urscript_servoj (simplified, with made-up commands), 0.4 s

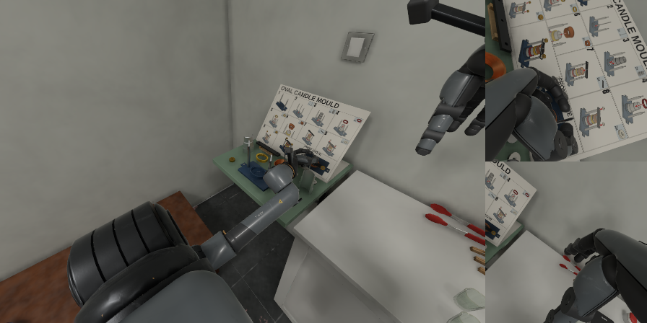R joints 113 42 -62 84 -99 98 -114, 501 69 394, 0 0 -100, 100 0 0, 96, tips 17 -13 122, 29 106 124, 6 107 125, -18 107 121. L joints 5 14 -1 101 -13 -29 133, 679 329 109, 89 -46 0, -43 -84 33, 6, tips 17 -30 108, 25 -62 109, 6 -44 75, -13 -40 67. Torso joints 626. Camera 105 66 542, 49 60 -63, 77 -64 0
right: servoj([1.9702, 0.7253, -1.0836, 1.4718, -1.7246, 1.7121, -1.9880])
right: rq_move(0)
right: set_thumb([0.017, -0.013, 0.122])
right: set_index([0.029, 0.106, 0.124])
right: set_middle([0.006, 0.107, 0.125])
right: set_ring([-0.018, 0.107, 0.121])
left: servoj([0.0838, 0.2495, -0.0187, 1.7576, -0.2193, -0.5092, 2.3192])
left: rq_move(238)
left: set_thumb([0.017, -0.030, 0.108])
left: set_index([0.025, -0.062, 0.109])
left: set_middle([0.006, -0.044, 0.075])
left: set_ring([-0.013, -0.040, 0.067])
set_torso([0.626])

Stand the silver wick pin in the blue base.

left: servoj([0.0797, 0.2485, -0.0188, 1.7620, -0.2198, -0.5092, 2.3186])
left: rq_move(255)
left: set_thumb([0.017, -0.035, 0.108])
left: set_index([0.025, -0.057, 0.109])
